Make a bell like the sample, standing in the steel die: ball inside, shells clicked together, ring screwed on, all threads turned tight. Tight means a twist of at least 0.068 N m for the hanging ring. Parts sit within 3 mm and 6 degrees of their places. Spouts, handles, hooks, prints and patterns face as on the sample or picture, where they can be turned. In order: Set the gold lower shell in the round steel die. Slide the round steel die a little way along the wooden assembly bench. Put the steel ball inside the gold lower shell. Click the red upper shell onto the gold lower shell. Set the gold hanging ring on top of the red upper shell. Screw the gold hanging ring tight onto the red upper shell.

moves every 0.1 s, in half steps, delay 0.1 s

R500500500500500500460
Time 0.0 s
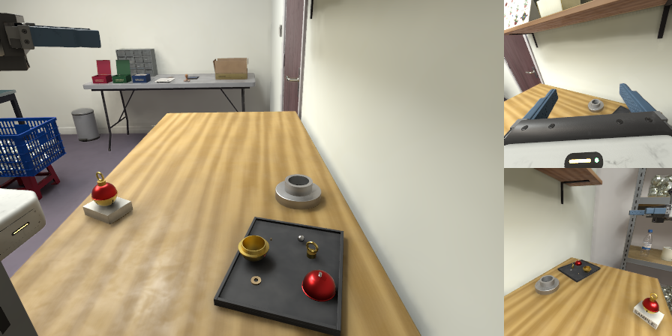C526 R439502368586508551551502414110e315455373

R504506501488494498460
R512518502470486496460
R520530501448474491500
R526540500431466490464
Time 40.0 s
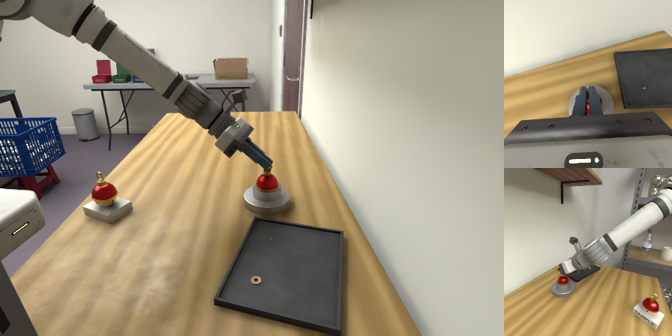C526 R507574407575563481475500403004e392483392

hold
R500506500
R500500500500500500526
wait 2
R500498500
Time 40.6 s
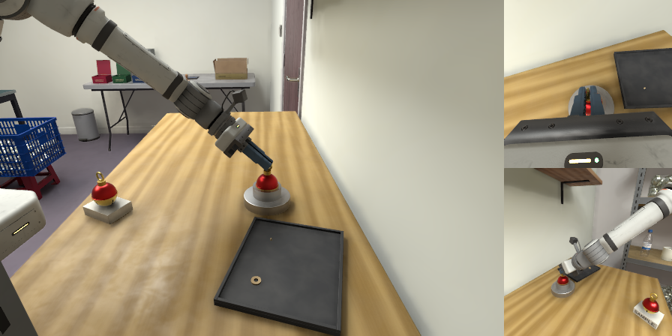C526 R507574407575563481475500403012e392483392

hold
hold
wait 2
R500496500
R500482500
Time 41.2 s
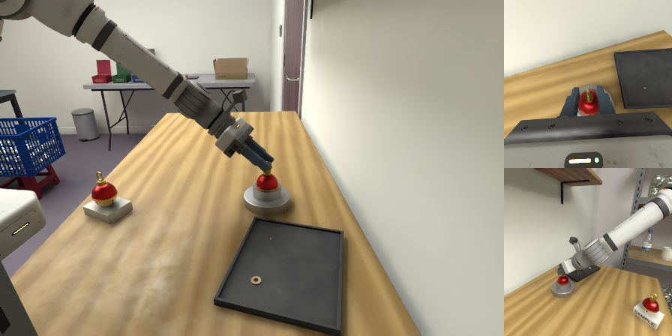C526 R507574407575563481475500403030e392482392

R500468500499502502500
R501464496493510505500
R504470493488520511500
R505484491486526517500
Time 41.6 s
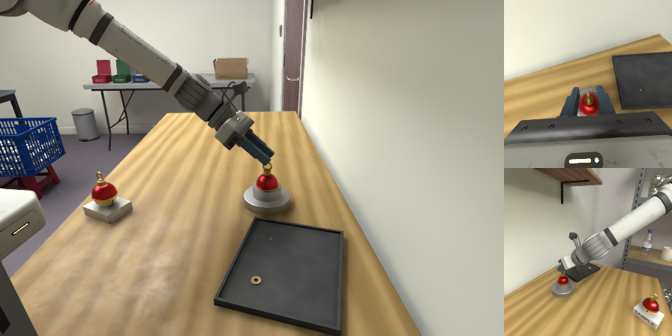C526 R507569407574563478472498404030e391481392

R505496491488526524500
R504502493493522528500
R501502496499518533500
R500502497505514535500
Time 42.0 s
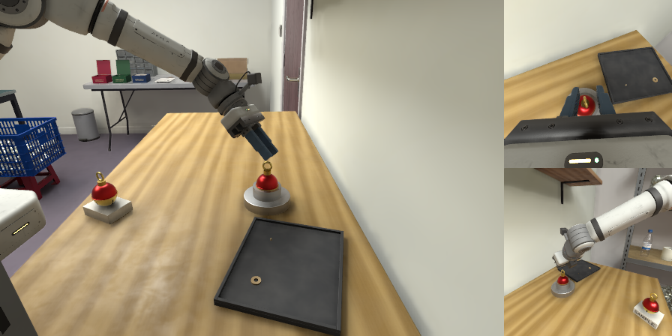C526 R508567405558571461458485411030e395487396

R498502499509510536500
R500504500513506534500
R500504500517502532500
R500504503521496531500
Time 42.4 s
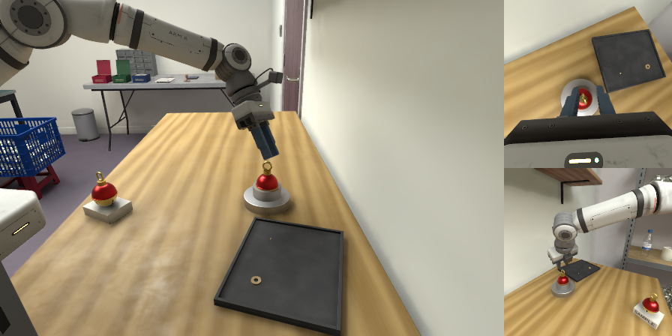C526 R508568405535585461455479413030e403495396

R499504504524492528500
R501506506525490526500
R502506504525490526500
R502506504527488524500
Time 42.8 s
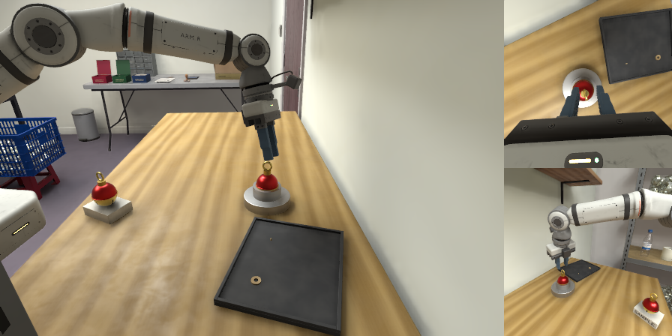C526 R508568405518596477463485408030e409503393

R501506506526486522500
R499504504523488519500
R500504503519490515500
hold
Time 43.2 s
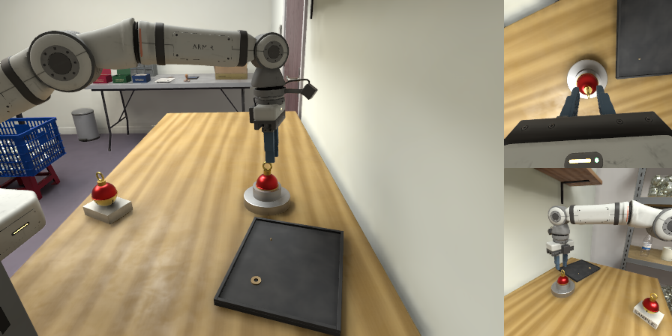C526 R508570406504600495473496404030e416513388

R499500502503498503500
hold
hold
R495508496
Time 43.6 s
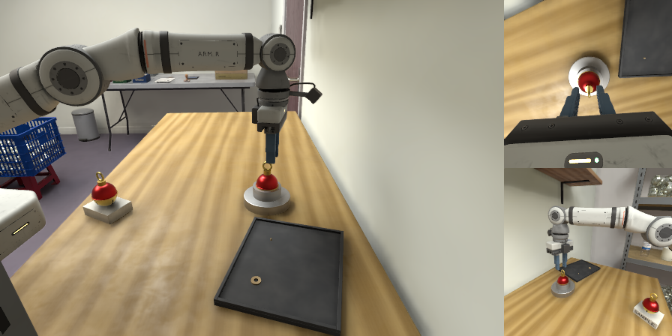C526 R508570407500600500475500403030e418518387

R490516497
R486520499
R487522503
R490518502
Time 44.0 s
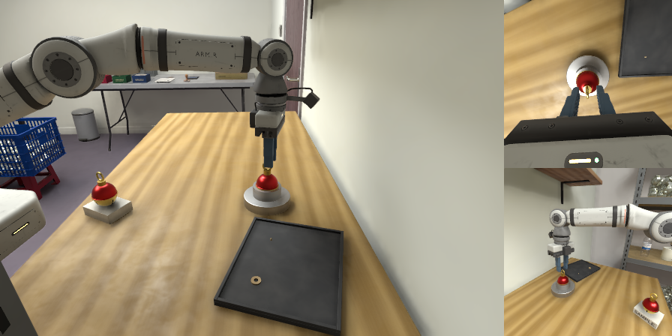C526 R507573406500600500475500403030e416513387

R490516502
hold
hold
hold
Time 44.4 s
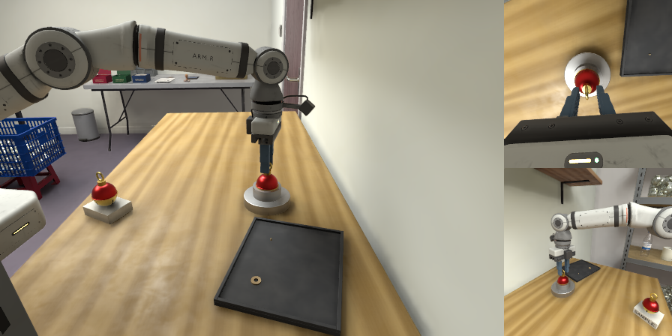C526 R505576407500600500475500403030e414510387

R500500500500500500470
hold
hold
hold
hold
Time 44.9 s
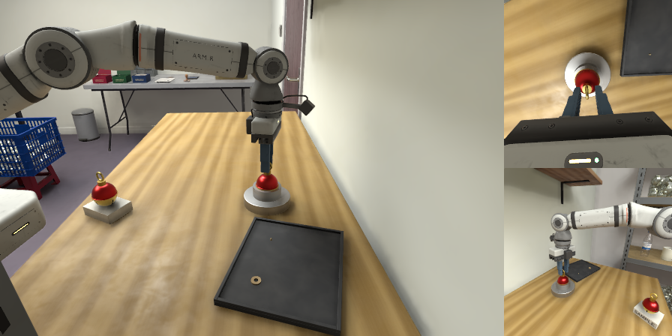C526 R505576407500600500475500403020e415510387

hold
hold
hold
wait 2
R500506500500548500500
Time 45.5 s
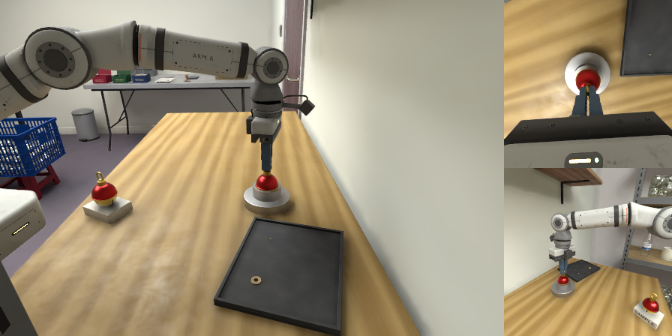C526 R505576407500600500475500403004e415510387

R500512500500596500500
R498514499500620500500
R498514499500622500500
R498514499500624503500
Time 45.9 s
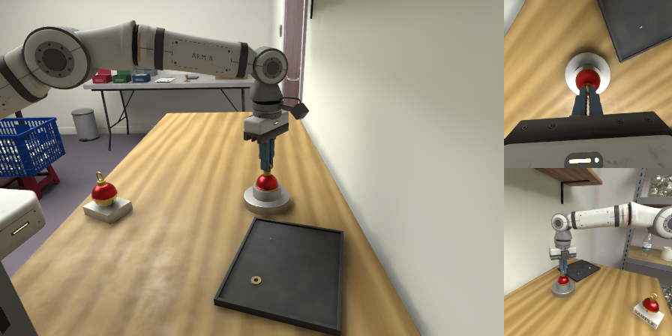C526 R505576407500600500430500429004e414510387

R498514499500624503500
R498514499500624503500
R497514497499624502500
R497514497500624503500
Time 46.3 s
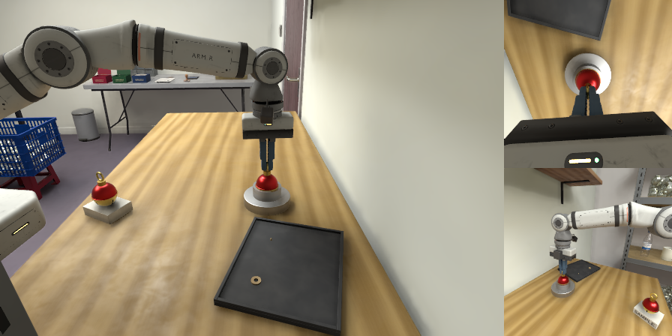C526 R505576407501600500400501508004e414510387

R497514497500622503500
R496514499500622503500
R496514499500624503500
R496514499500624503500
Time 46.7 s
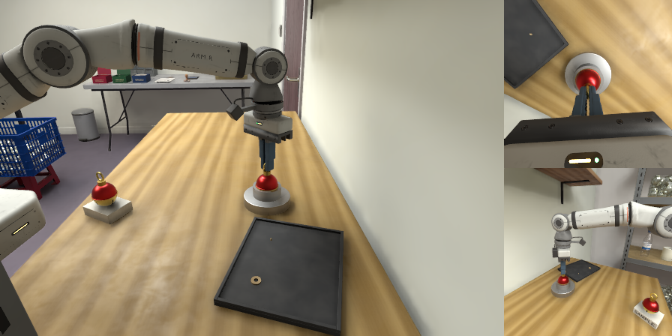C526 R505576407501600500441501581004e414510387

R496514499502624504500
R496514499502624504500
R496514499500624503500
R496514502500622503500
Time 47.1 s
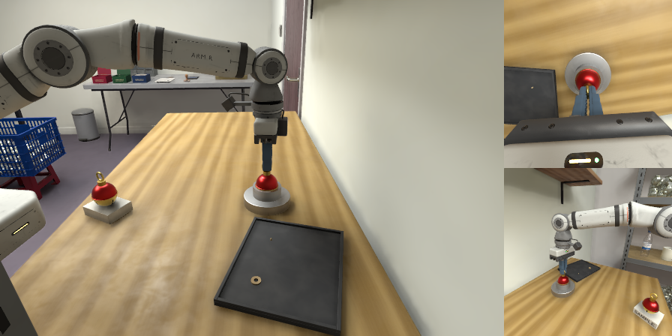C526 R505576407501600500524500597004e414510387

R496514502502622504500
R497514500502624504500
R496514502500624503500
R496514502502622501500
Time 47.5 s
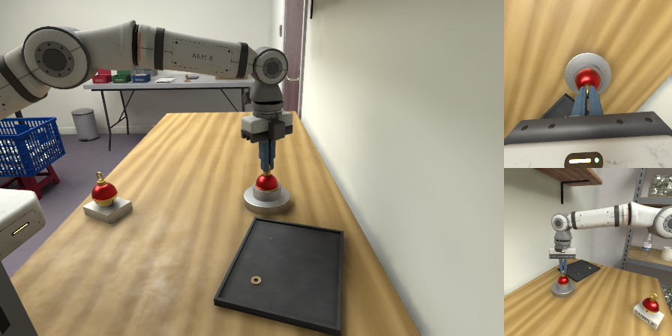C526 R505576407501600499589500545004e415510387

R499514502502622501500
R499514502502624501500
R499514502502624501500
R499514502502624501500
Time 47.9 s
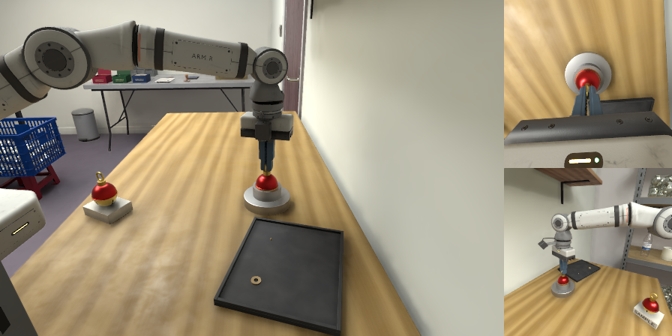C526 R505576407500600499592499461004e415510387

R500514500502616501500
R500506500502574501500
R500500500500522500532
R500498500500456500500
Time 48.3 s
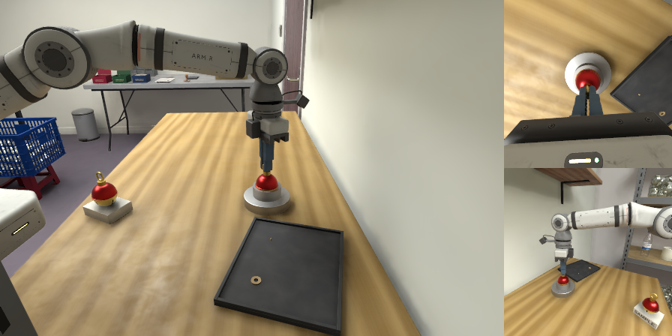C526 R505576407500600500542500409004e414510387

R500498500501406498500
R500498500501380498500
R500498500500374500500
R500500500500372500500
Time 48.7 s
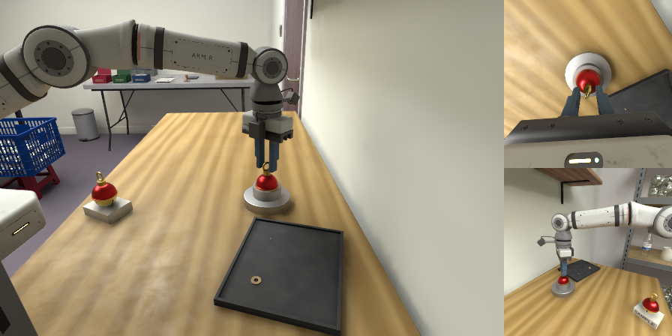C526 R505576407500600500582500443032e414510387

R500500500500372500500
R498500499500374500500
R499500502500374500500
R499500502500372500500
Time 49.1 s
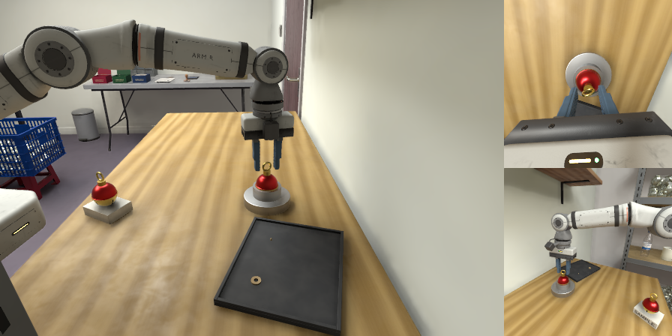C526 R505576407500600500596500529036e414510387

R500500500500372500500
R500500500500374500500
R500500500500374500500
R500500500500372500500
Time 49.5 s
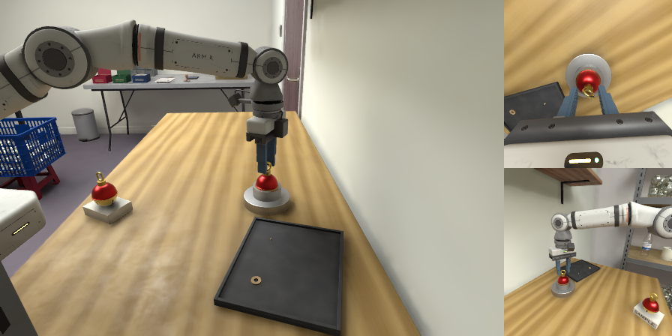C526 R505576407500600500537500593036e414510387

R498500499500372500500
R498500499500374500500
R500500500501374498500
R500500500501374498500
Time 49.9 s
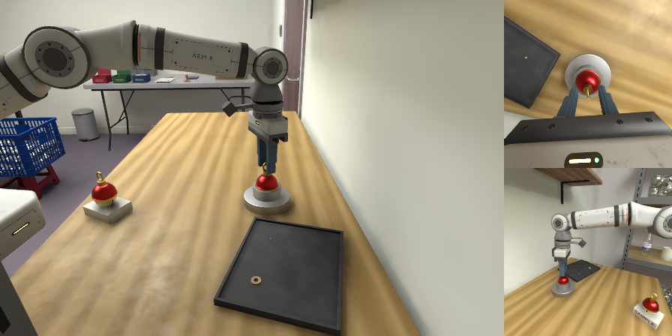C526 R505576407500600499450500587036e414510387

R500500500500372500500
R500498500500372500500
R500500500500374500500
R498500499500374500500
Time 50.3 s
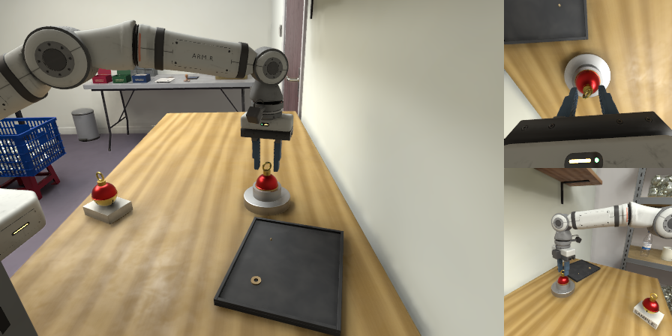C526 R505576407500600500401500515036e414510387

R498500499500374500500
R500500500501372498500
R500500500501372498464
R500500500501374498500
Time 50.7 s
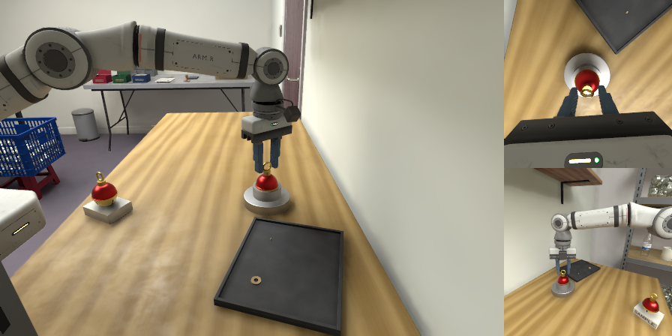C526 R505576407500600500427500432036e415510387

R500500500500382500500
R500500500500422500500
hold
hold
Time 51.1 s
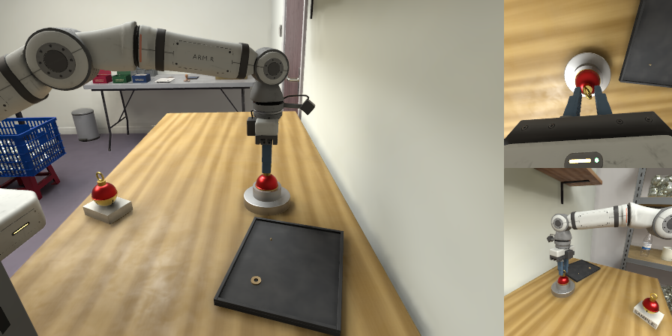C526 R505577407499600500495500400018e415511387

hold
hold
hold
R500506500500550500500
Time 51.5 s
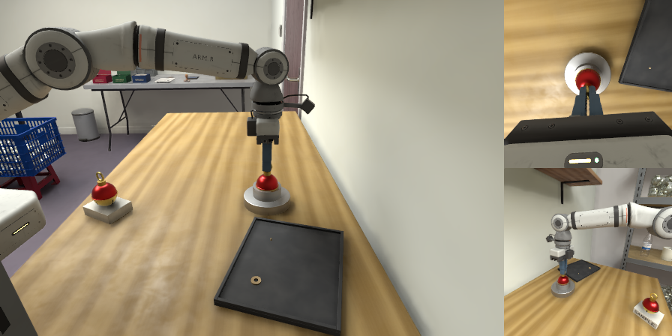C526 R505576407500600500497500400004e415510387

R499512502500600500500
R500512500500624500500
R500512500499626502500
R498514499499628502500
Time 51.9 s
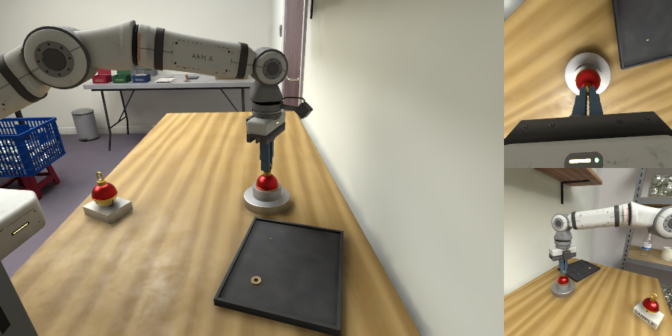C526 R505576407500600500445500416004e414510387

R498512499499628502500
R498512499499628502500
R497514497500630503500
R497512497500630503500
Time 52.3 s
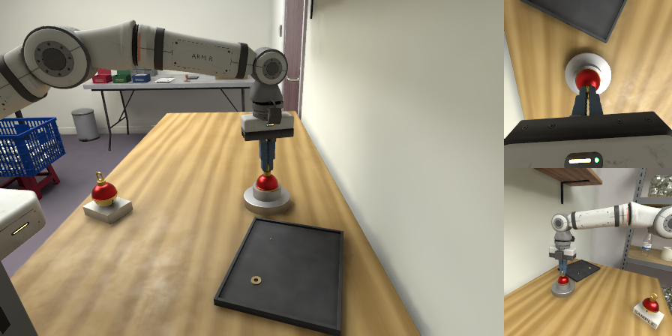C526 R505576407501600500400501491004e414510387

R497514497500628503500
R497514497499628504500
R496514499499628504500
R496514499499628504500
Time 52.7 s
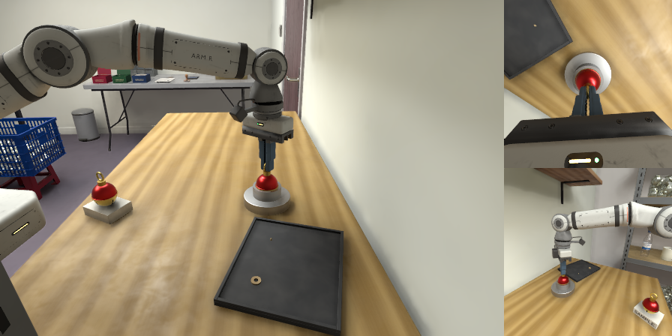C526 R505576407501600500431501572004e414510387

R496512499500628503500
R496512499500628503500
R494512501502628504500
R494512501502628504500
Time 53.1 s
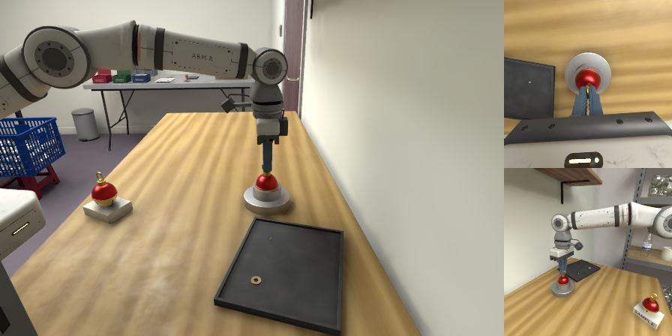C526 R506577407501600499514500599004e414510387

R494512501500628503500
R496512502500628503500
R496512502503628503500
R496512502502630501500
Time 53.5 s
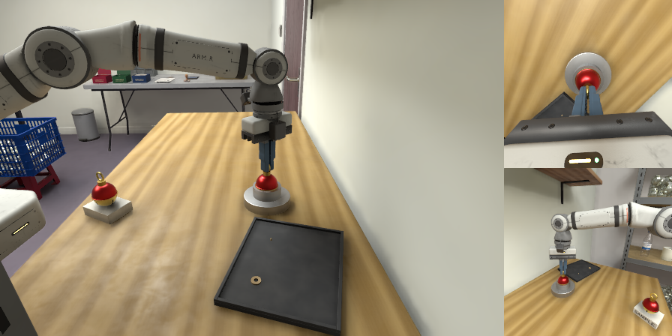C526 R505577407501600499586500551004e414510387

R497514503502630501500
R497514503502628501500
R499514502502628501500
R499514502502628501500
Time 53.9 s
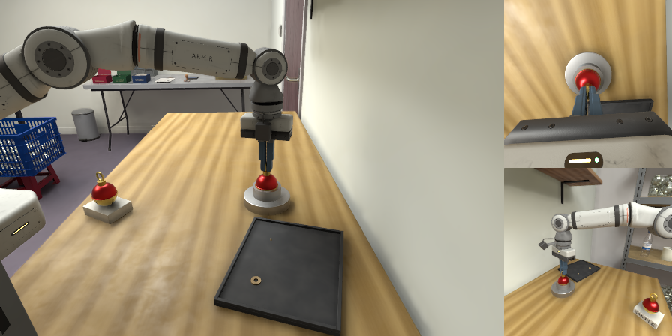C526 R505577407500600499593499464004e414510387

R500512503502620501500
R502504501502578501500
R502498501501524498532
R500496500501456498500
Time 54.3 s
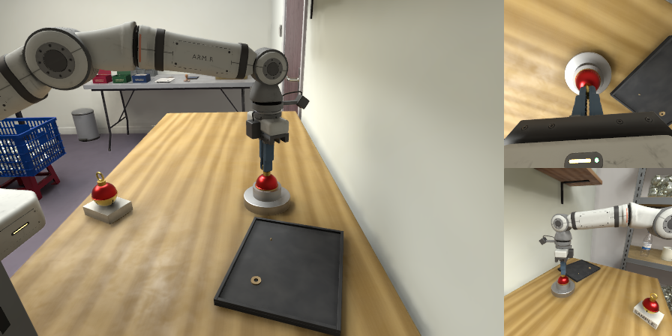C526 R505577407500600499542500409004e415511387

R499496502501406498500
R500498500500380500500
R500500500500374500500
R500500500500372500500
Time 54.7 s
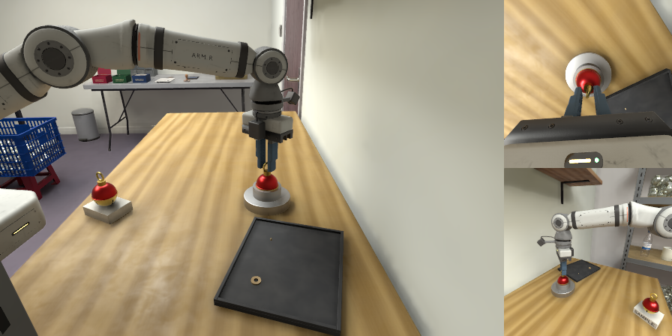C526 R505576407500600500582500442024e414510387

R500500500500372500500
R500500500500372500500
R499500502500374500500
R497500500502374501500
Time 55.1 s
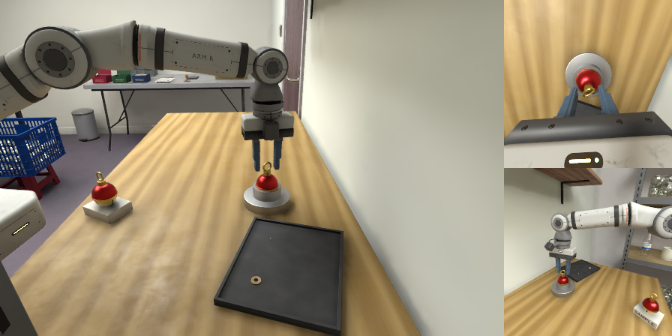C526 R505576407500600499596500529036e414510387

R498500499500374500500
R501500498501372498500
R500500500501372498500
R500500500500374500500
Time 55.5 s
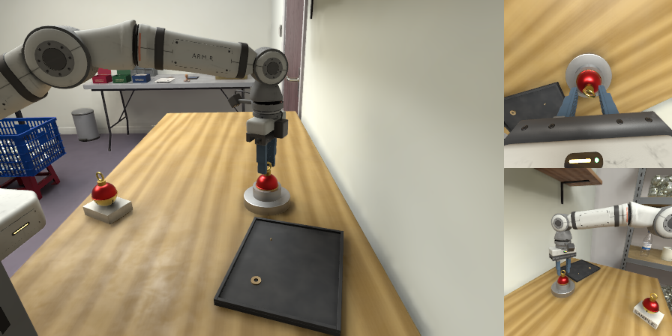C526 R505576407500600500537500593036e414510387

R500500500500374500500
R500500500500372500500
R498500499500372500500
R498500499500374500500
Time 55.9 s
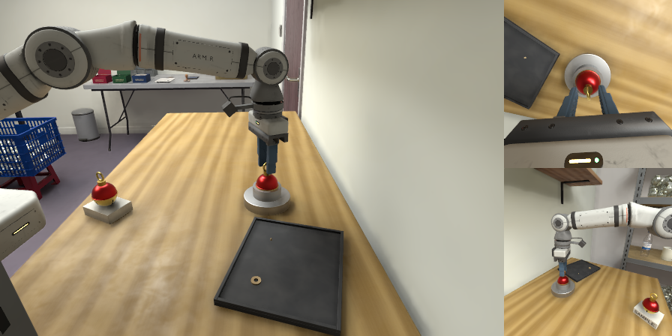C526 R505576407500600500450500587036e414510387

R499500502501374498500
R500500500501374498500
R500498500501372498500
R500500500498372499500
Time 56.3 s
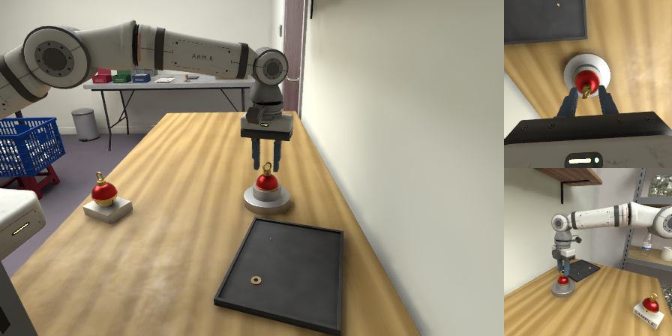C526 R505576407500600500401500516036e414510387

R500500500498374499500
R499500502500374500500
R500500500501372498464
R500500500501372498500
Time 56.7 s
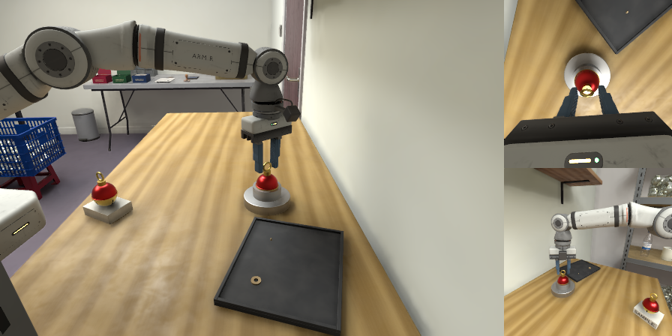C526 R505576407500600500426500432036e415510387

R498498499500382500500
R500500500500424500500
R500502500500468500500
hold
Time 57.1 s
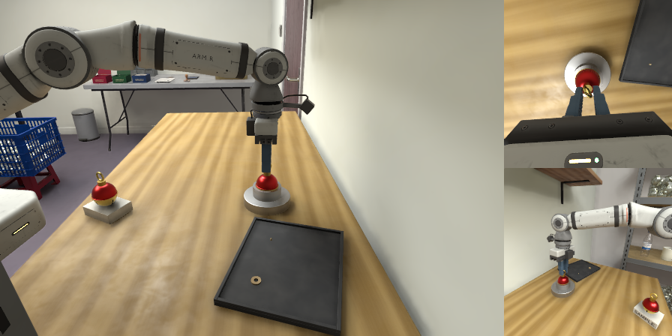C526 R505576407500600500494500400014e414510387

hold
hold
hold
R500506500500548500500
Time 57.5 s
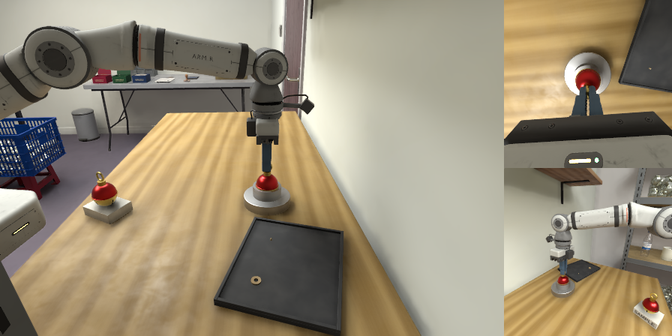C526 R505577407500600500497500400004e414510387

R500510500500594500500
R500512500500616500500
R500512500499618502500
R500512500499620502500
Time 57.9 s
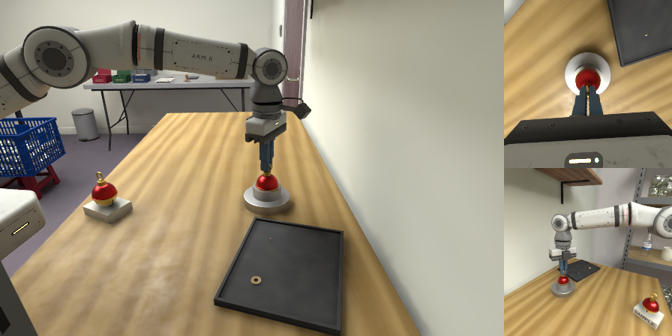C526 R505577407500600500440500420004e414510387

R498512499499620502500
R498512499500618503500
R498512499500618503500
R497512497499620502500
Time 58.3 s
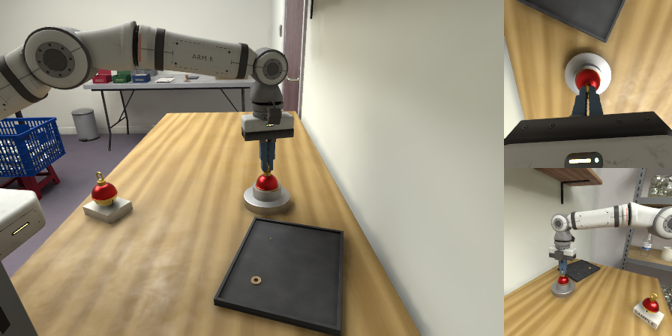C526 R505577407500600500400501491004e415510387

R497512497500620503500
R497512497500620503500
R497512497500620503500
R497512497500620503500
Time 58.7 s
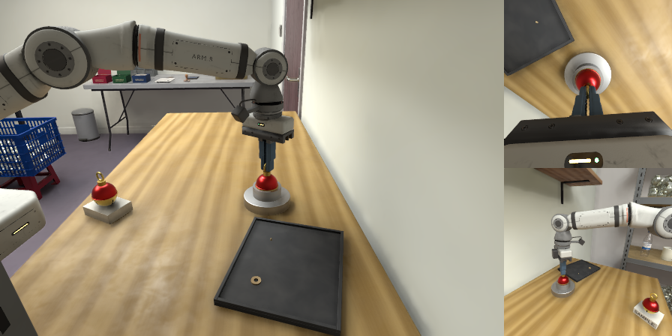C526 R506577407501600500427501568004e414510387

R496512499500618503500
R496512499500618503500
R496512499500620503500
R496512499502620504500
